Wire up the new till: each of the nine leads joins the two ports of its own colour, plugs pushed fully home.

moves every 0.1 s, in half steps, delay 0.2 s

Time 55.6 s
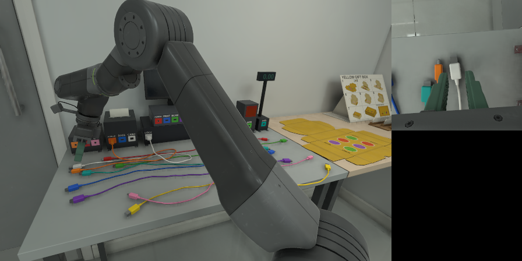C523 R404589393468594488464500593023e483496340

R500524497
R502512499
hold
R502498499
R503498498501500502478
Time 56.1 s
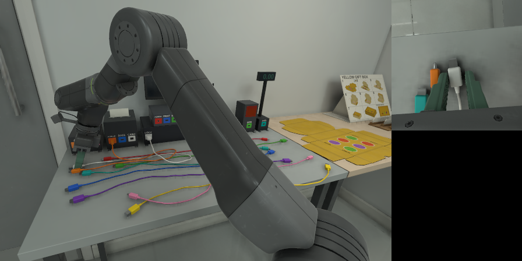C523 R403596393468594488465500594023e481498341

hold
hold
hold
hold
hold
hold
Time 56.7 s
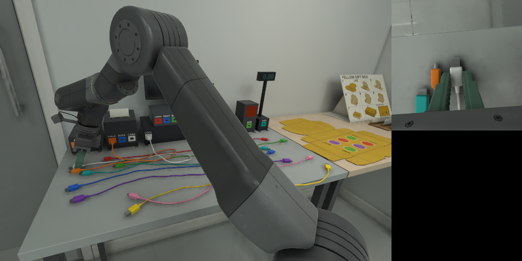C523 R403596392468594489465500594016e481498341

hold
R501482502500502500500
R501466502500508500500
R503454500500520500500
R505452503498532501500
R516460510501536502500
R529470518501538502500
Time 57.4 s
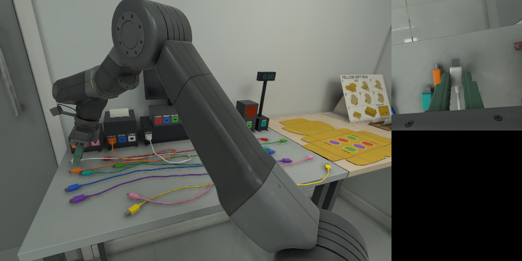C523 R403588393466594493479500598016e484494338

R538480523501538502500
R543486525500538500500
R543488525500538500500
R543490525501538502500
R545490525501538502500
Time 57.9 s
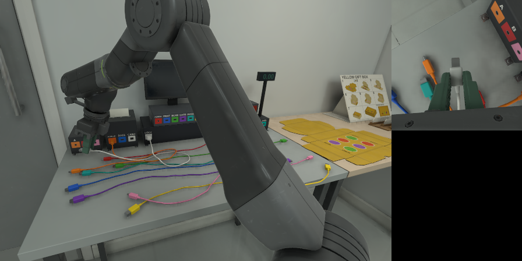C523 R411583398465594504511500599016e490488336

R545490525500536500500
R544488524500536500500
R544490524501538502500
R545490525501538502500
R545490525500538500500
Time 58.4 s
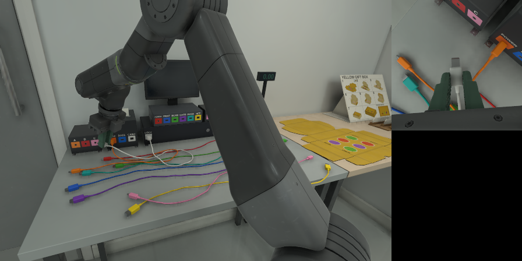C523 R423581406468593517545500589016e496484334

R545492525500538500500
R544494524501538502500
R544500524501538502500
R543510522500538500500
R537522522500538500500
